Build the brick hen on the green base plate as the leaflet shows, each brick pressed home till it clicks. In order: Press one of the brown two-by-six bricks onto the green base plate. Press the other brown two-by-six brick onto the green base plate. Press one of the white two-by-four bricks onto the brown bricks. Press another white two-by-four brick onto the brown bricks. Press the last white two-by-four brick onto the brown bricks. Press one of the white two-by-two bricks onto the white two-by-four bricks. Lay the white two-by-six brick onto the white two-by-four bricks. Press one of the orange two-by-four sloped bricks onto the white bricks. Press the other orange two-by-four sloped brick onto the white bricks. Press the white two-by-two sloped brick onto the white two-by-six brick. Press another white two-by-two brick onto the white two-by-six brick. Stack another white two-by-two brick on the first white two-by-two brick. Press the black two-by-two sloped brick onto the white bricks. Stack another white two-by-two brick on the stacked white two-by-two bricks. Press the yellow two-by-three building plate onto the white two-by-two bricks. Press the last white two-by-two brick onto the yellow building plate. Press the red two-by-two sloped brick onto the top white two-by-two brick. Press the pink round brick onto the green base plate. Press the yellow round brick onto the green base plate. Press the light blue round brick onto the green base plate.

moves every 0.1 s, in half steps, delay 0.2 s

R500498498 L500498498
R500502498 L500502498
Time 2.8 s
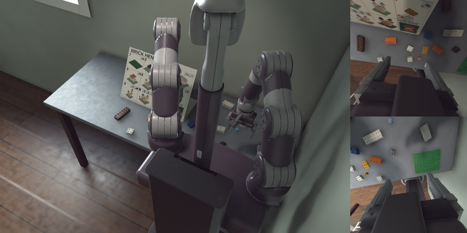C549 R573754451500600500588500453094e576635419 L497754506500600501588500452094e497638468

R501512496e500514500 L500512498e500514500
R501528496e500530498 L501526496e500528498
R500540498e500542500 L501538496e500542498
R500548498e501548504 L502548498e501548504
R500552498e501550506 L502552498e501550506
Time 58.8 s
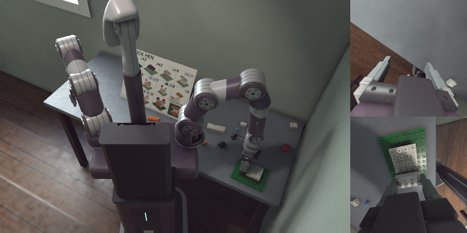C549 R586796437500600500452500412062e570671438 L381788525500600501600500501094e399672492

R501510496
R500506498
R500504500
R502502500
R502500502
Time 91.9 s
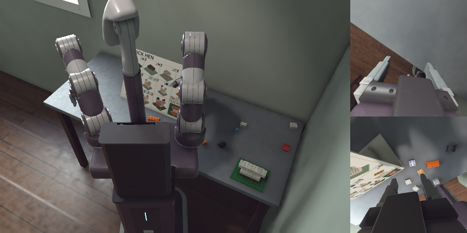C549 R519765514502600499566499425062e519653471 L381788525500600501600500501094e399672492

R404564509502464502500
R405564507501464504500
R404564509501466504500
R409564507502466502500
R412564508502468502500
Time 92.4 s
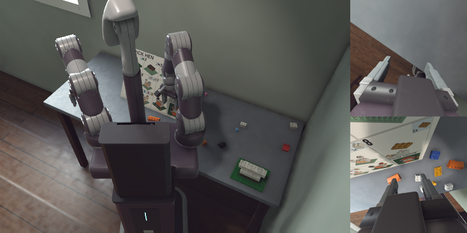C549 R494781517501600499586499449062e505663485 L381788525500600501600500501094e399672492

R431558506501474504500
R452552504501484504500
R475532501502492502500
hold
hold
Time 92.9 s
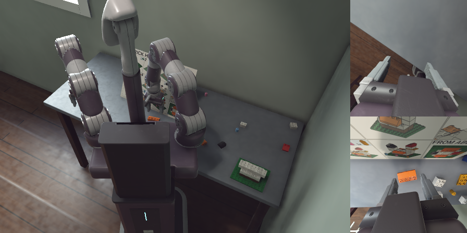C549 R476796519501600500595499470062e490677494 L381788525500600501600500501094e399672492

R500498498
hold
hold
R499510487500498500500
R497522477
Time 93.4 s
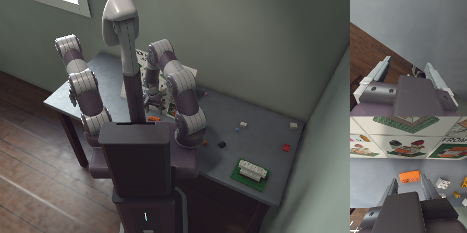C549 R473799520500600500596500472062e489678494 L381788525500600501600500501094e399672492

R498528481
R499524494
R500516498
R500510498
hold
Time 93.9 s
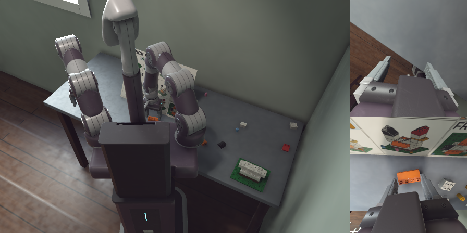C549 R473805517501600500596499473062e487682495 L381788525500600501600500501094e399672492

hold
R502498498
R502498498500500502460
R502498498500500502460
R502500498500500500460
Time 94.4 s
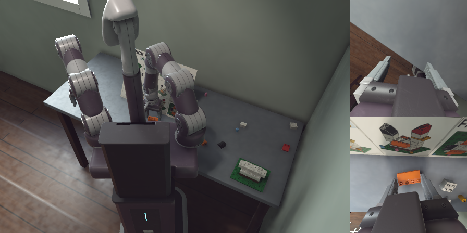C549 R473805517500600500596500473062e487683495 L381788525500600501600500501094e399672492

R502500498500500500490
R502500498500500500490
R502500498500500500490
hold
hold
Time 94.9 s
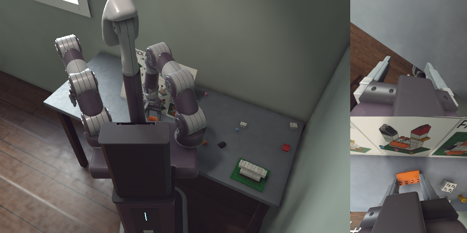C549 R473805517500600500596500473056e487683496 L381788525500600501600500501094e399672492

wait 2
R507470497
R515442497502504500500
R527430496502516500500
R540434492500530500500
R551438490498538500500
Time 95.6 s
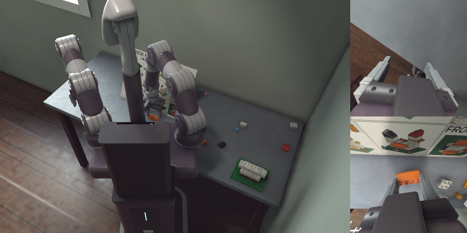C549 R474800517500600500596500472056e489678493 L381788526500600501600500501094e399672492

R553440491498540500500
R555442491500540500500
R555444491500540498500
R555444489498540498500
R555442489498540498500
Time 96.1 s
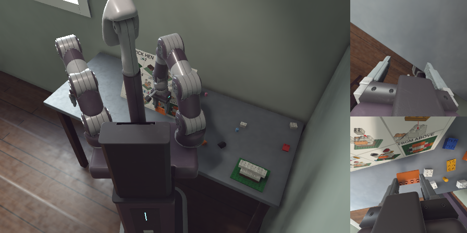C549 R486784515499600500583501444056e501665485 L381788525500600501600500501094e399672492

R555442491500540500500
R555442491500540500500
R555442489500540498500
R557442490498540498500
R557444491498540498500
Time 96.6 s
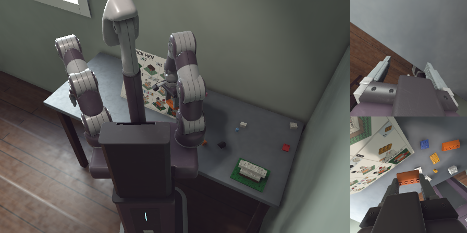C549 R498771513499600500561501420056e511655474 L381788525500600501600500501094e399672492

R555446489498540498500
R556446485500540498500
R559448482500540498500
R562456476498540498500
R565462473498540500500
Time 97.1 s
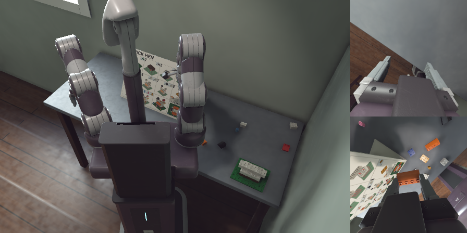C549 R514755510500600500525501403056e518649461 L381788525500600501600500501094e399672492

R564470466498540500500
R565476461500540498500
R566484457500540498500
R565490452498540498500
R564494450498540498500
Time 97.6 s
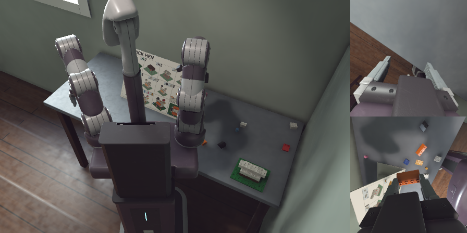C549 R530747503499600500490500401056e521646449 L381788525500600501600500501094e399672492

R564498450498540498500
R564498450498540498500
R564500450498540498500
R562500448498540498500
R562500448498540498500
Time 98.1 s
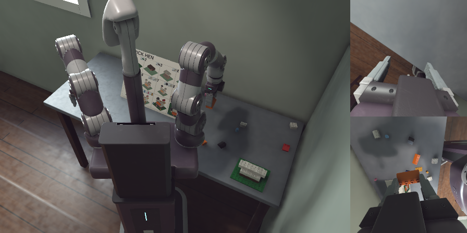C549 R546745491499600501456500410056e519646443 L381788525500600501600500501094e399672492

R562502448498540498500
R560506447498540498500
R557512442496540497500
R553516442496540497500
R547524440498540498500
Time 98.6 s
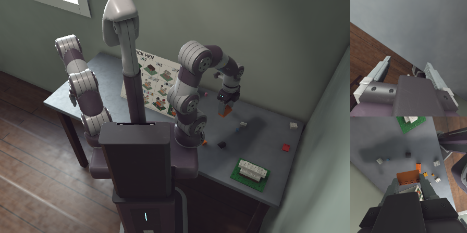C549 R562746478499600501427500432056e520646444 L381788525500600501600500501094e399672492

R543530440498540498500
R535534438498540498500
R531538439498540498500
R527542440498540498500
R527544440498540498500
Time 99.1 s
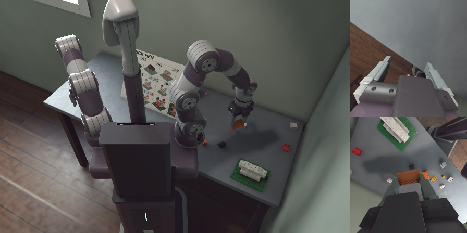C549 R574753463499600501408500462056e528647446 L381788525500600501600500501094e399672492

R525544440498540500500
R525544440498540500500
R525546440496540497500
R525546440496540497500
R525544440498538498500
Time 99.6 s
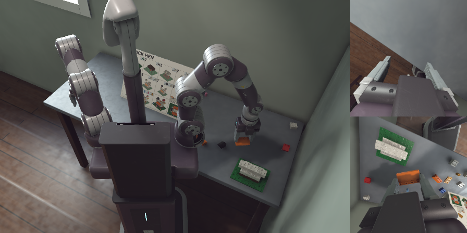C549 R580765448499600501400499497056e540651445 L381788525500600501600500501094e399672492

R525544440498540500500
R525546440498540500500
R524546444498538498500
R520548451498532498500
R516546461498524498500
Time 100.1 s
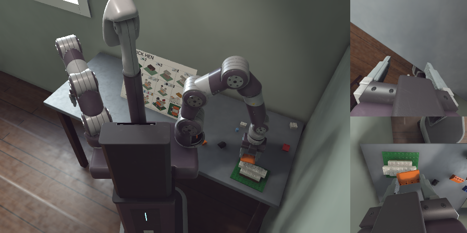C549 R587777433499600501405499532056e555658438 L381788525500600501600500501094e399672492

R509530477
R504510491498504500500
hold
hold
R500506502
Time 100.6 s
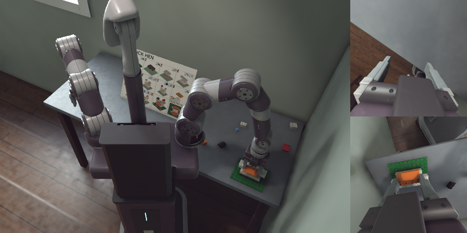C549 R590786425500600500412500548056e562665432 L381788525500600501600500501094e399672492

R501512504
R502520502
R502526500
R502524500
R504518501
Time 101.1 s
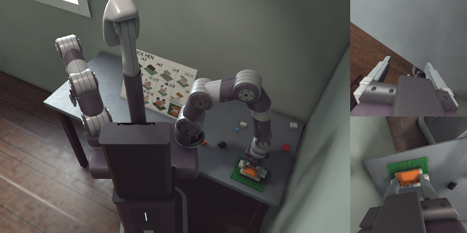C549 R590788426499600500412500548056e564667432 L381788525500600501600500501094e399672492

R504512499
R502508498
R500504500
R500500502
R497500504
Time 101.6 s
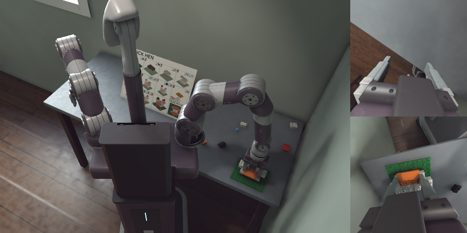C549 R591793426499600500412500548056e568670431 L381788525500600501600500501094e399672492

R495500503
R496500499
R501500496
R503500496
R504500499
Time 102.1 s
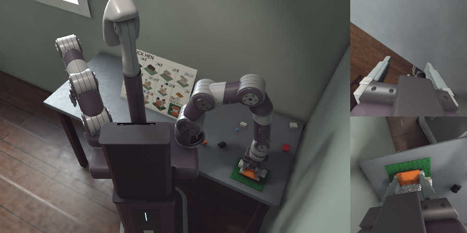C549 R591793426500600500412500548056e568670431 L381788525500600501600500501094e399672492

R502504500
R498510500
R498512500
R498514500
R498512500
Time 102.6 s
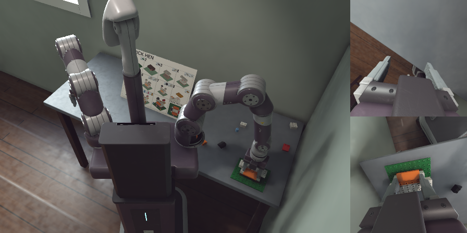C549 R591793426500600500412500548056e568671431 L381788525500600501600500501094e399672492

hold
R498506500
R498504500
R498502500
R498500500
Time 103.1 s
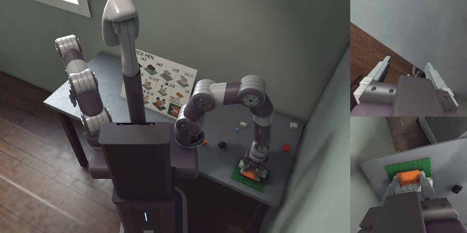C549 R591794426500600500412500548056e569671431 L381788525500600501600500501094e399672492

hold
hold
hold
R498500500500502500513
hold
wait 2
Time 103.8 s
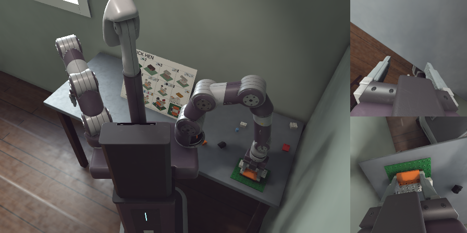C549 R591794426500600500413500549070e569671431 L381788525500600501600500501094e399672492

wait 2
R497478504500498500500
R492456511500496500500
R487438522500490500500
R483432533500486500500
R480432537500486500500
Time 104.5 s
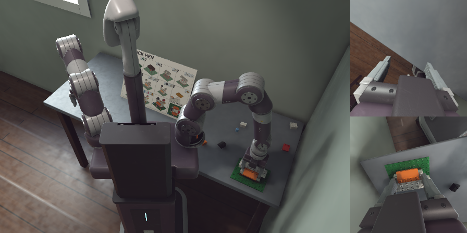C549 R590790427500600500412500548069e565668432 L381788525500600501600500501094e399672492

R480436537500486500500
R483446533502488500500
R488458526502490502500
R493476515502494502500
hold
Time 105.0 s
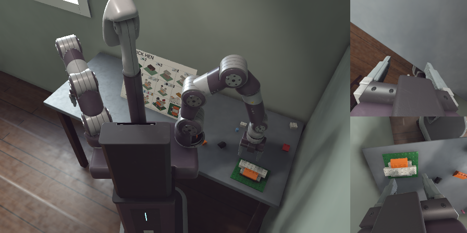C549 R585774436501600499407501537069e551656440 L381788525500600501600500501094e399672492

R500498500
hold
B499500499
B491499490
B477497475
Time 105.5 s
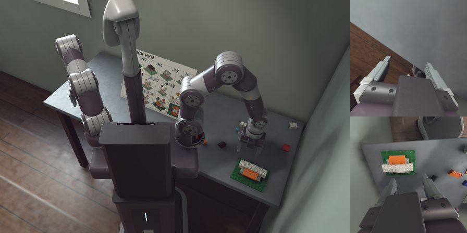C549 R585770438500600500406500535069e548654441 L381788525500600501600500501094e399672492

B461495458
B450493446
B446493442
B448493444
B457495453
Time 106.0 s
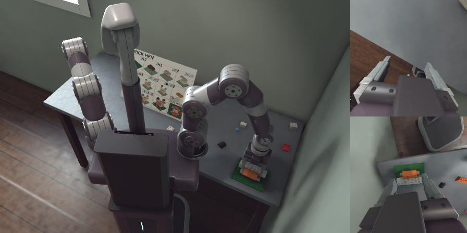C549 R587770412500600500410500544069e551654418 L394788521500600501600500491094e408672485

B471496468
hold
hold
hold
hold
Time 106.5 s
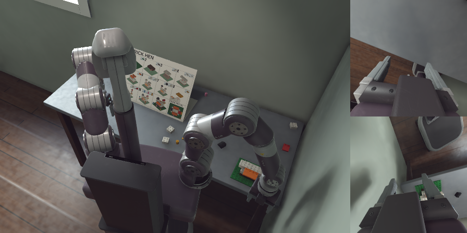C549 R586771376500600501418499557069e551654389 L410788511500600501597500477094e419672475

hold
hold
hold
hold
hold
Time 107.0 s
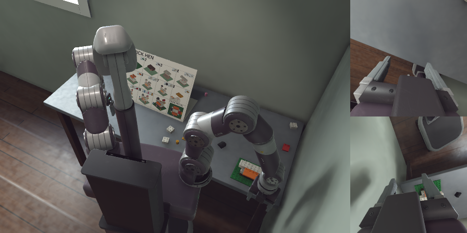C549 R586771378500600500417500556069e551654389 L410788512500600501597500477094e419672475

hold
R502498502500498500494
R508490520500484500500
R516480540500470500500
R518474551500462500500
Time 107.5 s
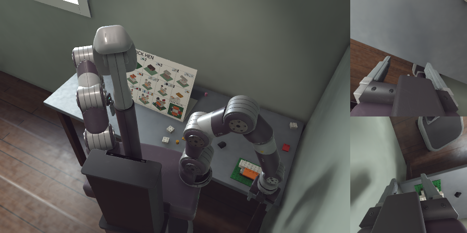C549 R586770378500600500417500556063e551654389 L410788512500600501597500477094e418672475

R517474555500460500500
R510480557502460500500
R502484560502460500500
R492488560502460500500
R485490560502460500500
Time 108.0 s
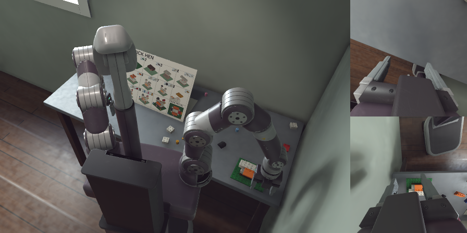C549 R590765391500600499404500527063e548652396 L410788512500600501597500477094e419672475

R481494559502460500500
R477496559502458500500
R476498556502460500500
R476498556502460500500e488494516
R474498558504460501500e492492517
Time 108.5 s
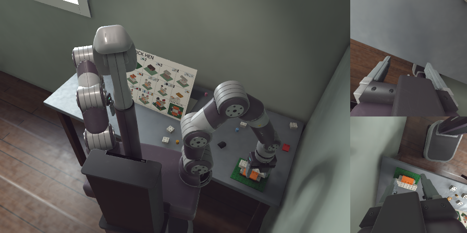C549 R586763406500600499400500491063e544651401 L410788512500600501597500477094e419672475

R472500557504460501500
R472502557502460500500
R472502557502458500500
R470504555502460502500
R468508555502460502500
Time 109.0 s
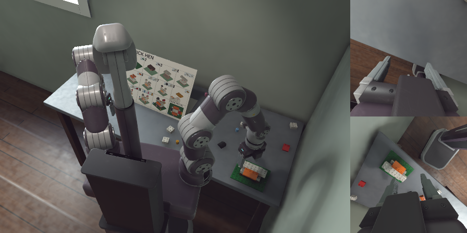C549 R579763421500600499410500457063e541649406 L410788512500600501597500477094e418672476

R469512553502460500500
R469514553502458500500
R469516551504460503500
R467520548504460503500
R467524548502460500500
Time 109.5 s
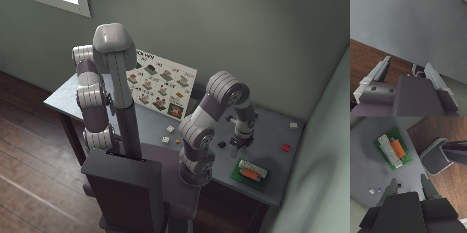C549 R571766436501600499431499427063e541650412 L410788512500600501597500477094e418672476

R466526546502460500500
R466528544502460502500
R466528544502460500500
R466530544502458500500
R464530544502458500500
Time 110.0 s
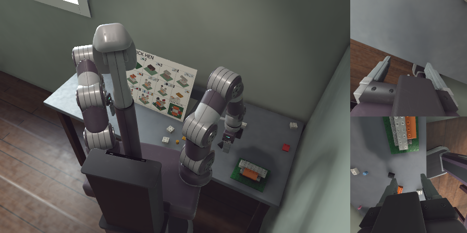C549 R563772448500600499461499408063e542654422 L410788512500600501597500477094e418672476

R467528542502460502500
R467528542502460502500
R467530542502460502500
R466530544502460500500
R466530544502460500500
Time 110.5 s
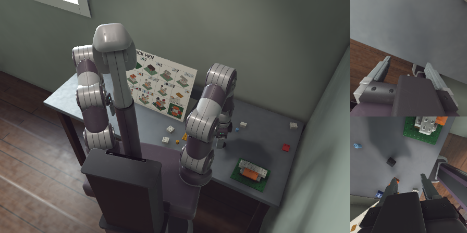C549 R554780459500600499497499400063e541660433 L410788512500600501597500477094e418672476

R466530544502460500500
R467530542502460502500
R467530542502458502500
R467530542502458500500
R467532542502460500500
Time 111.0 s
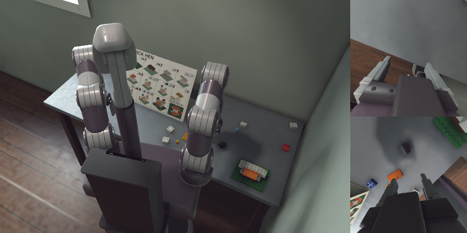C549 R545788471501600499532499405063e538667445 L410788512500600501597500477094e418672476

R472536537502468500500
R478538528502476502500
R487526516
R495510505502496500500
hold
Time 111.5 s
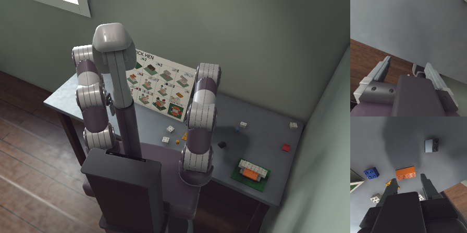C549 R537798481501600499560499420063e533676454 L410788512500600501597500477094e418672476

hold
hold
hold
R502498498
hold
hold
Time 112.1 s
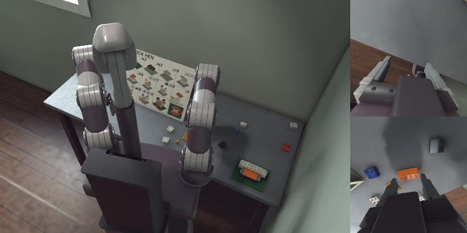C549 R536799482500600500561500421063e533677455 L410788512500600501597500477094e418672476

hold
R500510498500498500500
R498522500
R498526500
R498524500
R500516498
R500510498
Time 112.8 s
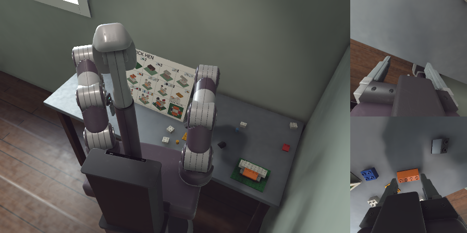C549 R536803482500600499562499422063e533680457 L410788512500600501597500477094e418672476

hold
R500500498
R500500498500500500460
R500500498500500500460
R500500498500500500490
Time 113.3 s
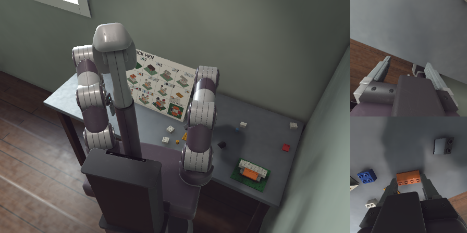C549 R536805482500600500562499422063e533682459 L410788512500600501597500477094e418672476

R500500498500500500490
R500500498500500500490
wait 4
R508472493
R520446484500498500500
R546438467500492500500
R569444451500486500500
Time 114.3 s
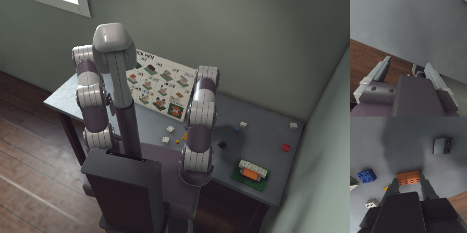C549 R537804481500600500562499422056e533681458 L410788512500600501597500477094e418672476

R584450442500484500500
R589456437498484500500
R591462435498482500500
R591466435498482498500
R592472433498482498500
